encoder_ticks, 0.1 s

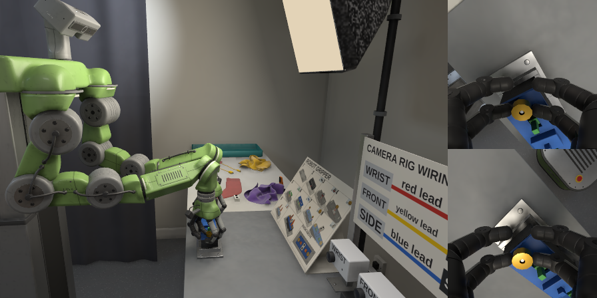R joints -17 -26 96 29 43 -124 -75, 470 -79 55, 0 0 -100, -70 71 0, 19, tips 19 -18 131, 18 18 131, -18 18 132, -18 -19 132. L joints -14 -12 70 51 55 -141 -145, 496 93 55, -1 0 -100, 83 -56 0, 19, tips 18 18 130, 18 -17 130, -18 -19 131, -18 19 132. Torso joints 698. Base. Camera 406 -982 604, 13 96 -25, 99 -13 2
1855,1755,3144,2381,2537,643,1198,19,19,-18,131,18,18,131,-18,18,132,-18,-19,132,1889,1916,2842,2628,2674,443,397,19,18,18,130,18,-17,130,-18,-19,131,-18,19,132,698,0,0,2048

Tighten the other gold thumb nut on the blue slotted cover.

1863,1783,3097,2417,2556,610,933,29,19,-22,131,18,23,130,-18,23,131,-18,-24,131,1890,1870,2904,2597,2645,479,645,29,18,22,131,18,-23,130,-18,-24,131,-18,24,131,698,0,0,2048
